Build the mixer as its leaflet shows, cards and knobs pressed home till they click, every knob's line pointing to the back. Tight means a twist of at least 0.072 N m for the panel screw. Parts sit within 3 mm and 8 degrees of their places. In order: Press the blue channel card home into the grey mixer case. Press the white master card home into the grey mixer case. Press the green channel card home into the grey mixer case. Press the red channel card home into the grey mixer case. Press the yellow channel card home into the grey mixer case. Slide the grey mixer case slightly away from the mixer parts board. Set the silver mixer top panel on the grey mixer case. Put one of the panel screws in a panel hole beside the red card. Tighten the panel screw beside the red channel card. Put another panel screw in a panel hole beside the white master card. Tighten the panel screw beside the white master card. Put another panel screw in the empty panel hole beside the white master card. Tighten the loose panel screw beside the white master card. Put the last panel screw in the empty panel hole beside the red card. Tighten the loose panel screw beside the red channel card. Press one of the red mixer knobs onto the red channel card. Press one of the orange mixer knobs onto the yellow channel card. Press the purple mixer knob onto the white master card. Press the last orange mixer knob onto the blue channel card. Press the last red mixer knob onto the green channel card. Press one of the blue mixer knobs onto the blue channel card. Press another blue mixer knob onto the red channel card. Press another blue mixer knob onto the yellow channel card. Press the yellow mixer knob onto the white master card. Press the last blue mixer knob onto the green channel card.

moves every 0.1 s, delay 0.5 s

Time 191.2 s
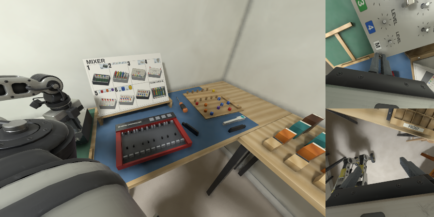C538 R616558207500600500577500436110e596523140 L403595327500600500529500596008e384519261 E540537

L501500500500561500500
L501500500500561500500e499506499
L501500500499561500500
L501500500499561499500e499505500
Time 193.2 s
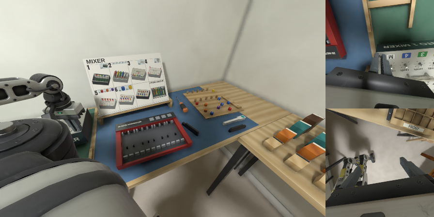C538 R616558207500600500577500436110e596523140 L403596327500600500400500509008e382527259 E540537

L501499500500439500500e500498500
L499500500500439500500
L499501500500439500500e500499499
L500500500500439500500
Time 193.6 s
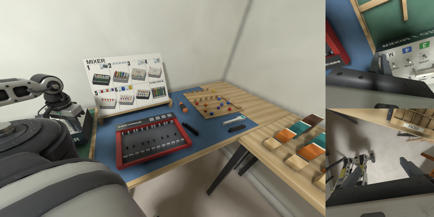C538 R616558207500600500577500436110e596523140 L403596327500600500401500511008e382527259 E540537

L500500500501439500500e500499498
L500500500501439500500
L500500500500439500500
L500500500500439500500e501497502
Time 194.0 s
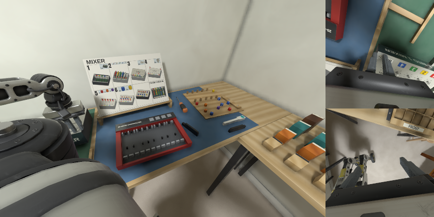C538 R616558207500600500577500436110e596523140 L403595327500600500427499431017e383526260 E540537

L500500500500439500500
L500500500500439500500e500499500
L500500500500440500500
L500500500500440500500e500498499
